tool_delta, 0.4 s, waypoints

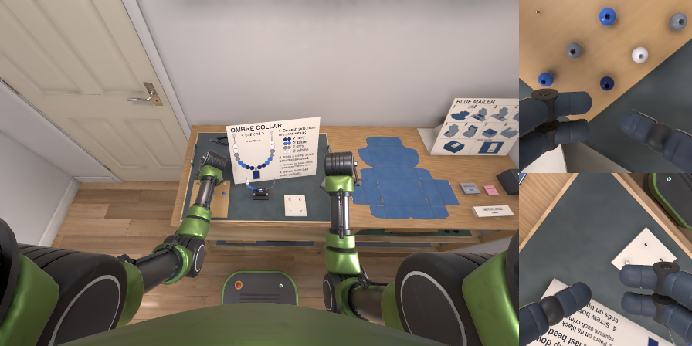R 278 741 377, 0 100 -1, -68 0 -74, 20, tips 0 -19 129, 12 18 131, -12 18 131. L -215 889 481, 0 100 -1, -66 0 75, 20, tips 0 19 129, 12 -18 131, -12 -18 131. Base. Camera 1769, 0 87 50, 100 0 0

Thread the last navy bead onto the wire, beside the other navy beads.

R500500500500500500501t500500500i500500500m500500500 L503504563499500500499t500500500i500500500m500500500 B500500500
